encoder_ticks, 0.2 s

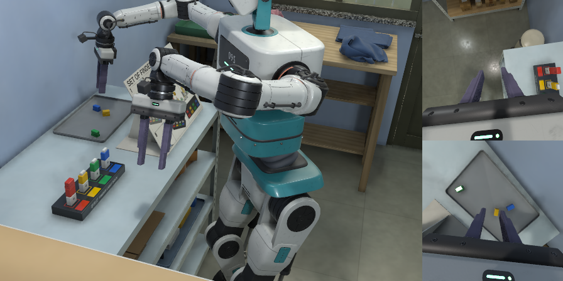R joints 103 85 -111 85 -88 74 -1, 428 -571 136, 14 0 -99, 1 -100 0, 37. L joints 112 32 -101 116 -88 96 -47, 427 167 251, 21 27 -94, 79 -62 0, 46. Torso joints 384. Base. Camera 708 1246 962, -33 -80 -50, -93 35 4
3222,3017,785,3014,1047,2894,2037,37,3319,2413,896,3365,1047,3144,1512,46,384,0,0,2048

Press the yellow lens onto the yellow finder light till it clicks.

3178,3034,770,2995,1053,2836,2025,37,3318,2412,895,3363,1047,3144,1510,46,384,0,0,2048
